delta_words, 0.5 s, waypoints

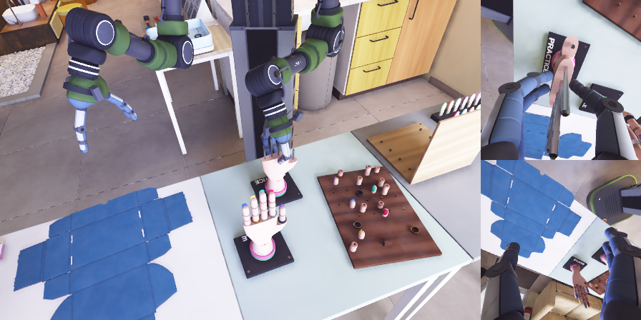R -378 439 577, 0 100 1, 57 0 82, 126, tips 0 -75 146, 12 74 147, -12 74 147. L 49 622 628, -3 100 5, 47 6 -88, 27, tips 0 21 145, 12 -20 146, -12 -24 146. Base. Camera 792, -7 71 70, 100 10 0

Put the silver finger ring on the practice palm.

R near 1 L up 107 near 1 tipaway 0 open 13t500507501i500492500m500496500 B500500500
